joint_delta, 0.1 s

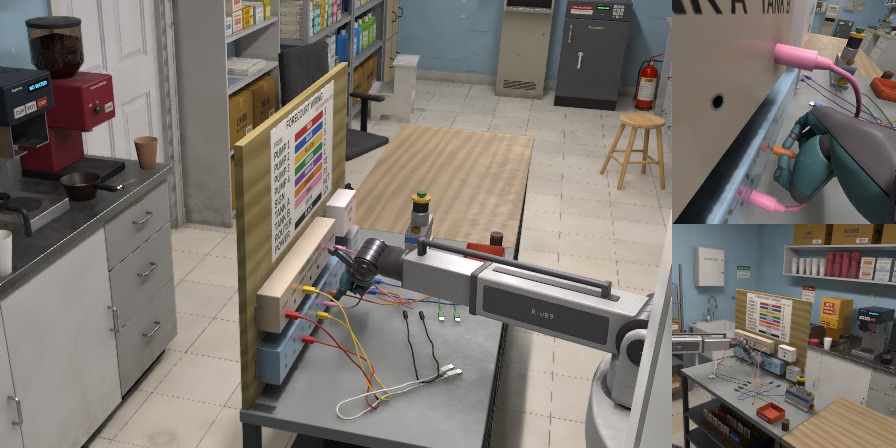R joints 20 87 149 -30 -54 94, 747 -321 60, 50 4 -87, -4 -100 -6, 0, tips 15 37 105, 20 57 103, 7 33 70, -8 29 64, -17 31 56. Torso joints 628. Base. Camera 293 1397 1028, 24 -89 -40, -96 -27 2

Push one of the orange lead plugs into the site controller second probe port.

R496493499481527548500t505520486i503484488m500500501r500500499l500500501 B500500500
